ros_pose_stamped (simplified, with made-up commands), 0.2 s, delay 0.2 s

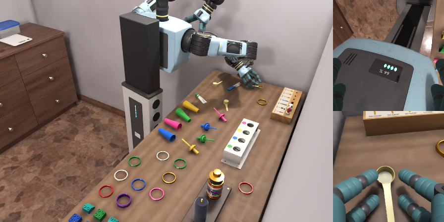R 496 -375 808, 3 -85 -53, -100 -4 0, 24, tips 19 -20 131, 19 20 131, -19 20 131, -19 -20 131. L 196 -74 1138, -49 34 -80, -6 -93 -36, 112, tips 19 66 131, 19 -66 131, -19 -66 131, -19 66 131. Base. Camera -953 -949 1665, 60 54 -59, 67 -74 0
right_pose: {position: {x: 0.4965, y: -0.3749, z: 0.8084}, orientation: {x: 0.632, y: -0.605, z: 0.349, w: 0.336}}
right_gripper: {position: 0.0239}
right_thumb: {thumb_x: 0.0186, thumb_y: -0.0200, thumb_z: 0.1310}
right_index: {index_x: 0.0186, index_y: 0.0201, index_z: 0.1310}
right_middle: {middle_x: -0.0186, middle_y: 0.0202, middle_z: 0.1307}
right_ring: {ring_x: -0.0186, ring_y: -0.0202, ring_z: 0.1310}
left_pose: {position: {x: 0.1959, y: -0.0736, z: 1.1382}, orientation: {x: -0.949, y: -0.016, z: 0.254, w: 0.186}}
left_gripper: {position: 0.1117}
left_thumb: {thumb_x: 0.0186, thumb_y: 0.0661, thumb_z: 0.1310}
left_index: {index_x: 0.0186, index_y: -0.0661, index_z: 0.1310}
left_middle: {middle_x: -0.0186, middle_y: -0.0661, middle_z: 0.1310}
left_ring: {ring_x: -0.0186, ring_y: 0.0661, ring_z: 0.1310}
base: {forward: 0.0000, left: 0.0000, turn_left: 0.000}

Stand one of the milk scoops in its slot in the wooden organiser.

right_pose: {position: {x: 0.4973, y: -0.3797, z: 0.8372}, orientation: {x: 0.652, y: -0.614, z: 0.321, w: 0.307}}
right_gripper: {position: 0.0352}
right_thumb: {thumb_x: 0.0186, thumb_y: -0.0270, thumb_z: 0.1310}
right_index: {index_x: 0.0186, index_y: 0.0271, index_z: 0.1310}
right_middle: {middle_x: -0.0186, middle_y: 0.0272, middle_z: 0.1307}
right_ring: {ring_x: -0.0186, ring_y: -0.0271, ring_z: 0.1310}
left_pose: {position: {x: 0.1958, y: -0.0736, z: 1.1382}, orientation: {x: -0.949, y: -0.016, z: 0.254, w: 0.186}}
base: {forward: 0.0001, left: 0.0000, turn_left: 0.000}
